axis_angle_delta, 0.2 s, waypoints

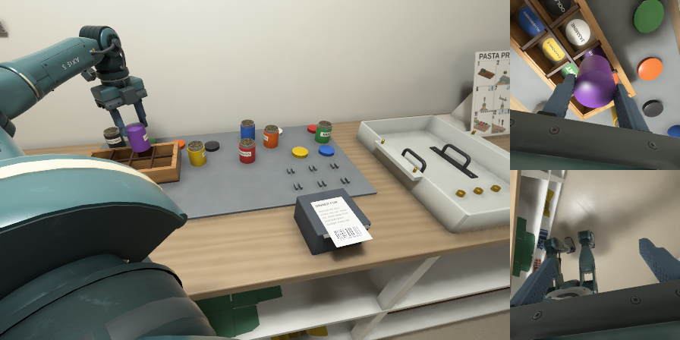R 391 -279 401, 0 0 -100, 0 -100 0, 110. L 262 701 144, 1 -1 -100, 98 19 1, 51. Base. Head 45 39. Camera 90 60 453, 55 55 -63, 70 -71 0

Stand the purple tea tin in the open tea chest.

right position: 0.0 0.0 0.0
left position: 0.0 0.1 -0.8; gripper: 4.0
base: 0.0 0.0 0.0
